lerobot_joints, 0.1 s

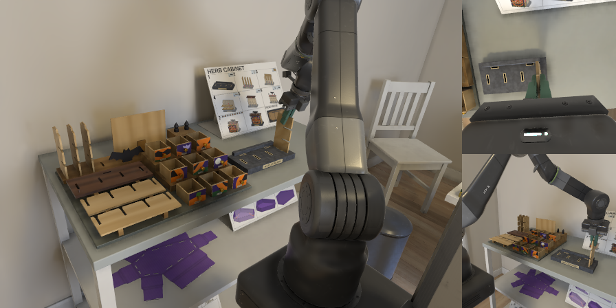R joints 39 47 66 16 51 -47, 553 -418 141, 34 0 -94, -1 -100 0, 6. Torso joints 469. Base. Camera -162 448 547, 68 -58 -45, -62 -78 7
{"j1.pos": 38.9, "j2.pos": 47.1, "j3.pos": 66.5, "j4.pos": 15.8, "j5.pos": 51.3, "j6.pos": -46.6, "grip.pos": 5, "t1.pos": 468.8, "forward.pos": 0.0, "left.pos": 0.0, "turn_left.pos": 0.0}

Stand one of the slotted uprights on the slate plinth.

{"j1.pos": 38.9, "j2.pos": 47.1, "j3.pos": 66.4, "j4.pos": 15.9, "j5.pos": 51.4, "j6.pos": -46.6, "grip.pos": 18, "t1.pos": 468.8, "forward.pos": -0.1, "left.pos": -0.2, "turn_left.pos": 0.0}
